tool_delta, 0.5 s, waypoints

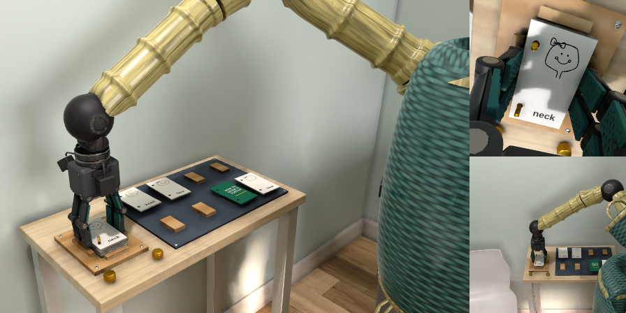R -255 516 803, -1 100 0, 71 1 71, 59. Camera 551, 1 40 92, 100 -3 0

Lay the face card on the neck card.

R500500494500500501511
